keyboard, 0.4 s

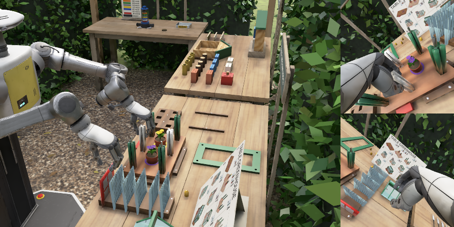R -210 653 863, -1 100 0, 98 1 -19, 30, tips 15 27 134, 25 73 136, 6 73 136, -11 73 132. L -131 795 1265, 3 100 2, -97 2 24, 25, tips 15 -29 134, 25 -70 135, 7 -71 135, -11 -66 132. Base. Camera 926, 0 48 88, 100 1 0

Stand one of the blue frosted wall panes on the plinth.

R> d76 f36 w25 e2 x13 thumb 0 3 0 index 0 -3 -1 middle 0 -2 0 ring 0 -3 0 L> r48 w7 z17 thumb -1 4 0 index 0 -6 0 middle 0 -6 0 ring 0 -11 0
